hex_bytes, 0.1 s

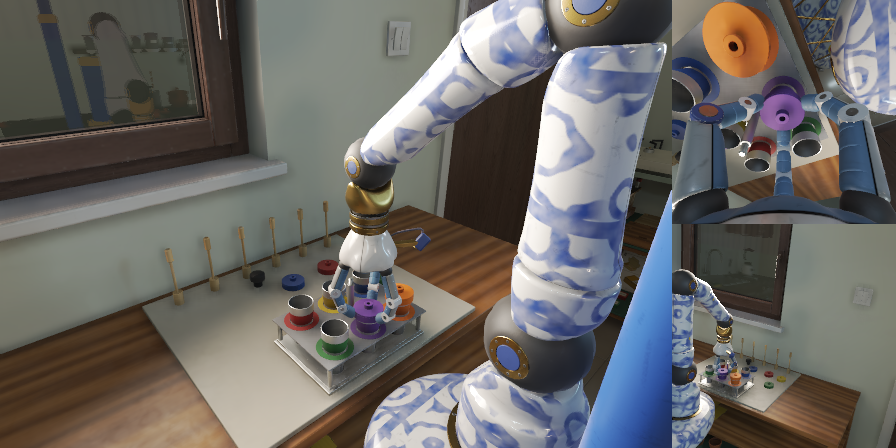R 52 417 569, 1 100 -1, -32 0 -95, 43, tips 0 -33 145, 26 14 145, -24 13 145. Base. Camera 522, 0 42 91, 100 0 0

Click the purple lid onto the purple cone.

8088087DA800800800C8C80078C81A88084383478E841833800800800
